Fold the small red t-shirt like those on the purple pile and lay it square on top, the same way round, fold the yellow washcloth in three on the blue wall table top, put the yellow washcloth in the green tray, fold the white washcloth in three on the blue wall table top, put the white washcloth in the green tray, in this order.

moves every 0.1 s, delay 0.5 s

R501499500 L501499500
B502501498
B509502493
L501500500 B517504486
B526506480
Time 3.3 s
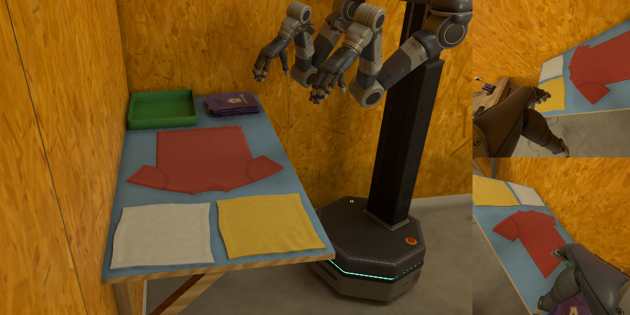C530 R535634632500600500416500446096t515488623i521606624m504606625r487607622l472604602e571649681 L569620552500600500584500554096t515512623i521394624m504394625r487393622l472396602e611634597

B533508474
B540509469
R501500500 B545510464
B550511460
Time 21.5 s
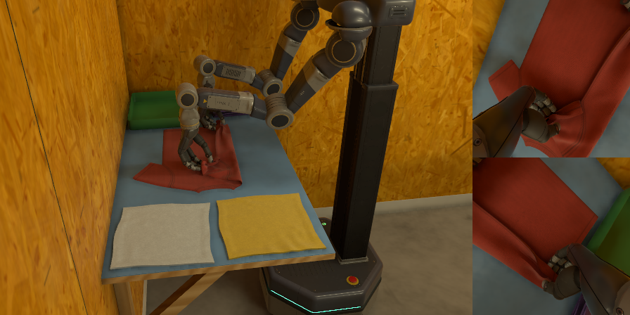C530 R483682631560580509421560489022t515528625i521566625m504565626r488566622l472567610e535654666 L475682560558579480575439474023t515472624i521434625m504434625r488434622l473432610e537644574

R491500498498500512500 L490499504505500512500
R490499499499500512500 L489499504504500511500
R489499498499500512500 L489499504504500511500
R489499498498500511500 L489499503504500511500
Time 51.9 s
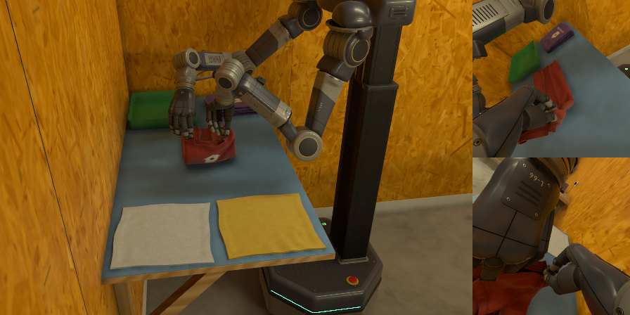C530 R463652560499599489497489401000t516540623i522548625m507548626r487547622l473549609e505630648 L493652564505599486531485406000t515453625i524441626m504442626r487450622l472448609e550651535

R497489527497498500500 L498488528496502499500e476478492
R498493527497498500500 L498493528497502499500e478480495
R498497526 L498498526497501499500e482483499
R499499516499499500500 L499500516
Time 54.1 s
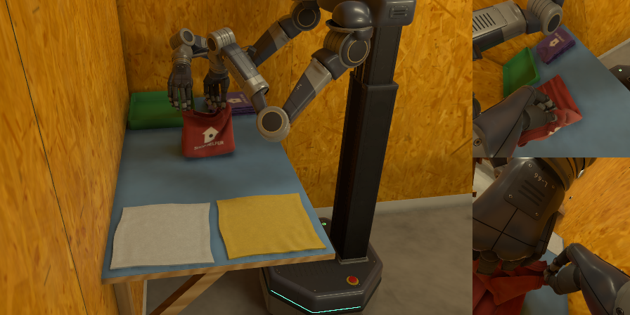C530 R460645587500598479503479402000t516540623i522548625m507548626r487547622l473549609e509635666 L490645591508596472525471407000t515453625i524441626m504442626r487450622l472448609e526632531

R498514523497498500500 L499514522496501500500
R498515522497498500500 L499515521496502499500
R498515520497498500500 L499515520496502499500
R499516519497499499500 L500515519496502500500
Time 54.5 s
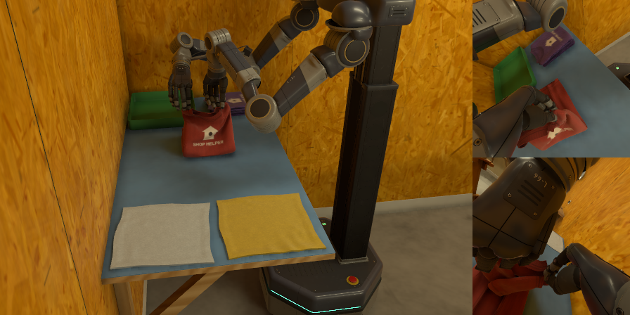C530 R458650599502597474506474404000t516540623i522548625m507548626r487547622l473549609e513639671 L489651603509593465521464409000t515453625i524441626m504442626r487450622l472448609e521628538

R499516518497499499500 L500516517496502500500
R499515516497498500500 L500516515496501499500
R499516515497498500500 L500516514496501499500
R500516513497499500500 L500516513496502500500
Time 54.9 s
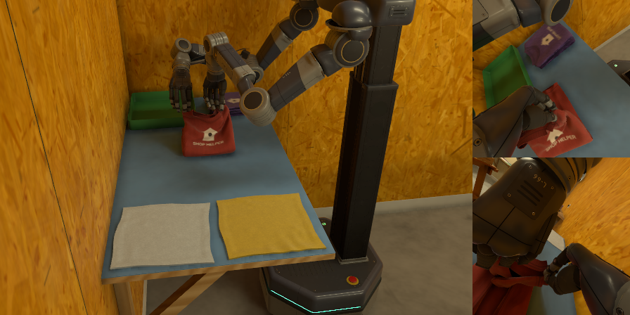C530 R457657608503595469509469405000t516540623i522548625m507548626r487547622l473549609e517642674 L488657612509591458518457411000t515453625i524441626m504442626r487450622l472448609e518626546

R500516511498499500500 L501516511497502500500
R500515510498499500500 L501516509497501500500
R500514509498499500500 L501515508497501500500
R500514508498499500500 L501514508497501500500
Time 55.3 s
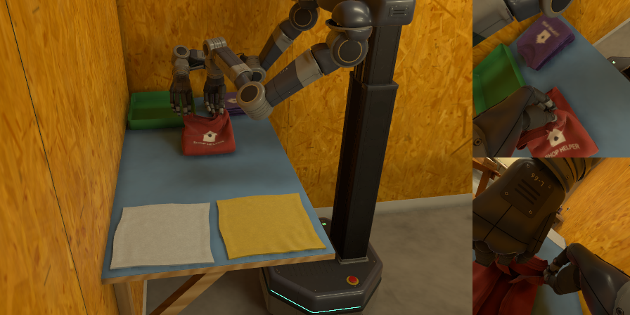C530 R456665616504593464511464407000t516540623i522548625m507548626r487547622l473549609e519643676 L487665620510587452516451414000t514453625i524441626m504442626r487450622l472448609e516625554

R500514507498498500500 L501514507498501500500
R500513506498499500500 L501513505498501500500
R501511504499499500500 L501511503498501500500
R501506502 L501506502
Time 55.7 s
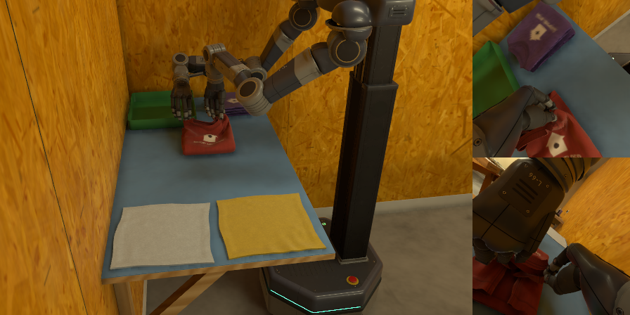C530 R456672621505592461512461409000t516540623i522548625m507548626r487547622l473549609e521644676 L487672624509584447513446417000t514453624i524441626m504442626r487450622l472448609e516625561

R501501500500500500500 L501502500
hold
hold
hold
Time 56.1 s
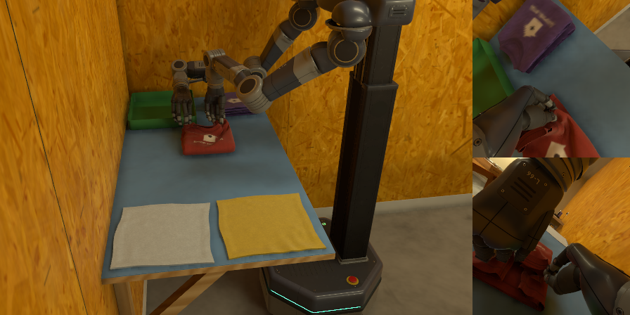C530 R455678624506591458513458410000t516540623i522548625m507548626r487547622l473549609e520644676 L487678627509582444512443419000t514453624i524441626m504442626r487450622l472448609e517625565

hold
R501499499 L502499499
R501498498
hold
hold
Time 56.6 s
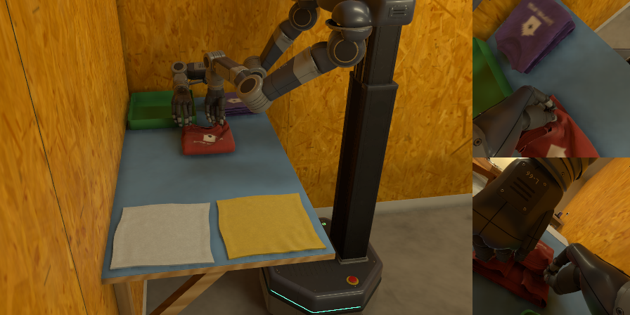C530 R455678624506591458513458410000t516540623i522548625m507548626r487547622l473549609e520644676 L487678627508582444512443419000t514453624i524441626m504442626r487450622l472448609e517625566

hold
Rt503525488i497485493m498491495r500502500l499501500 Lt504471486i496518493m500510496r500499500l500499500
Rt501513495i499497499m497500498r500507500l498507501 Lt502489494i497509496m500503497r500493500l499494500
Rt499497500i499509500m496512501r500511500l499510500 Lt501511500i498499499m500496499r500487501l500490500
Rt499491501i498513500m498512500r500513500l500511500 Lt502513500i498495500m500494500r500491500l502492500
Rt500489502i499511499m498512500 Lt502518500i498493500m500493501r500492500l501492500
Rt500493501i499508500m499506499r500505500l501506500 Lt500512500i499495500m500496500r500496499l500494500
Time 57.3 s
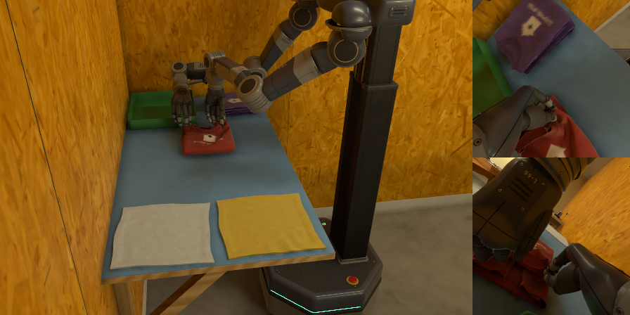C530 R455678624506591458513458410000t516540623i522548625m508548626r487547622l473549609e520644676 L487678627508582444512443419000t514453624i524441626m504442626r487449622l472447609e517625565

Rt500498500i500503500 Lt500505500i500499500m500499500
Rm500499500
Ri500499500m500499500 Lt500499500
hold
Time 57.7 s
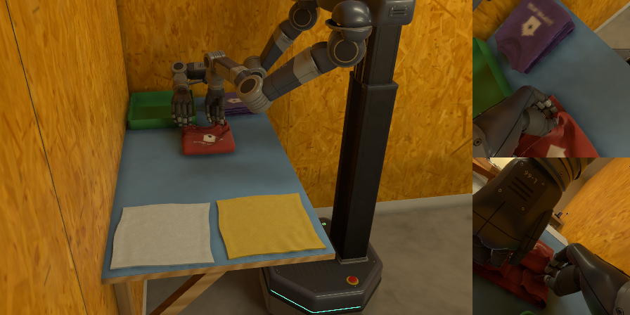C530 R455678624506591458513458410012t515533624i521560625m505560626r487561622l472561610e520644676 L487678627508582444512443419015t515466624i521437626m504437626r487438622l473437609e517625565

hold
hold
R501500501501500500500 L501500500501500500500
R501501502503500501500 L501500502504500501500
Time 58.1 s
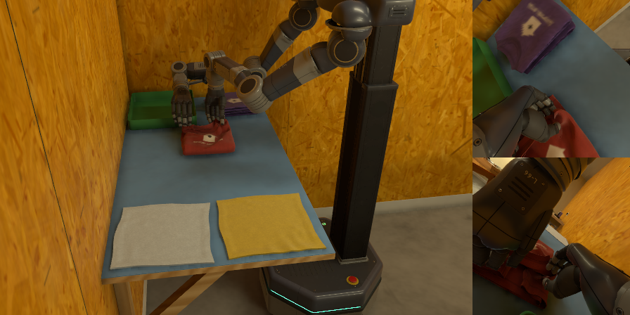C530 R455678624506591458513458410016t515531624i521562625m504562625r487563622l473565610e520644676 L487678627508582444512443419021t515471624i521436626m504435625r487435621l472433609e517625565

R501501504505500501500 L500501504507500501500
R501502505507500501500 L500501506509500501500
R500502506508500501500 L500501508510500502500
R500501506508500501500 L500501509511500502500
R500500506509500502500 L499501510512499502500
R500500506509500502500 L499501511512499502500
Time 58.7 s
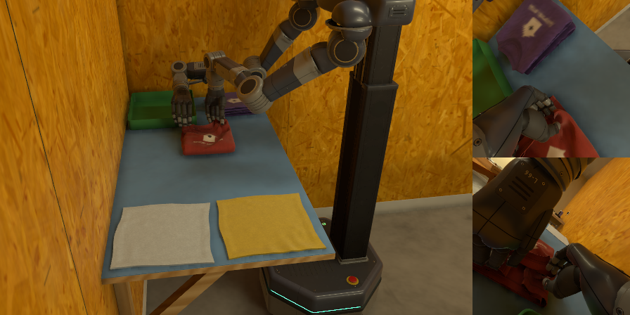C530 R455679625506592461514461409016t515531624i521562625m504562625r487563622l473565610e520644677 L487679628508584447512446416020t515471624i521436626m504436625r487435621l472433609e518627564

R500500506508500501500e496495506 L499500511511498502500
R500500506508500501500 L500500511510498501500
R500499506507500501500 L499500510509499501500
R500499504506500501500 L499500508508499502500
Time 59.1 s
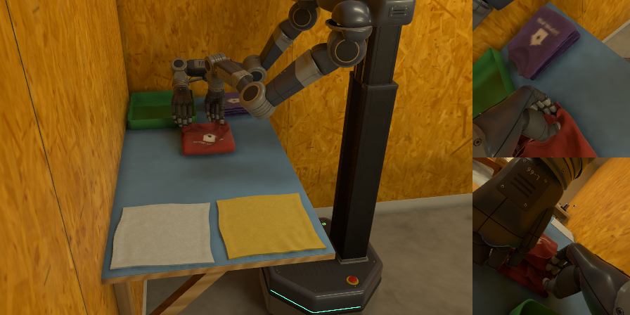C530 R455680628504596472514472405016t515531624i521562625m504562625r487563622l473565610e520643678 L486680633506592461513461409020t515471624i521436626m504436625r487435621l472433609e520631560

R501499502504500501500 L500499505506499502500
L501499502
hold
hold
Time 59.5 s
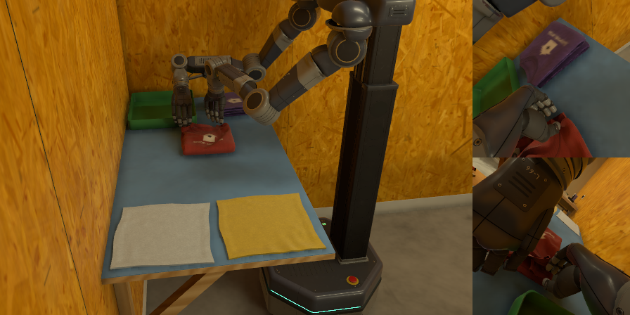C530 R454680632502599486515486402016t515531624i521562625m504562625r487563622l473565610e519642680 L485680639504597478517478404020t515471624i521436626m504436625r487435621l472433609e523634558

hold
R501494500t500491500i500509500m500509500r500509500l500508500 L502490499501498500500t500507500i500492500m500493500r500493500l500493500
R501489501501501500500t500483500i500517500m500517500r500513500l500513500 L504480499502497500500
R500486502501502500500m500514500l500513500 L505475499502496501500m500494500
